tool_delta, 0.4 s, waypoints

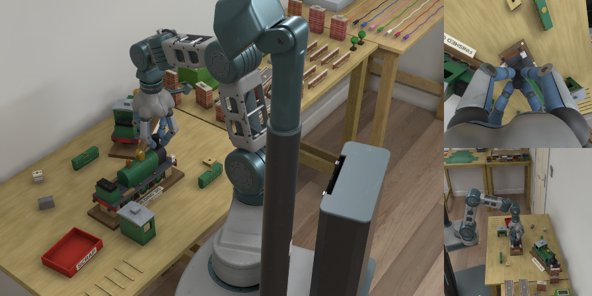R -186 978 1337, 0 100 0, -40 0 -91, 23, tips 0 -21 157, 21 0 158, 0 22 158, -21 0 157. Base. Camera 1121, 0 60 80, 100 1 0

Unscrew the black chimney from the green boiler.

R499501501500500607502t500500500i501500500m500500500r500500500 B500500500
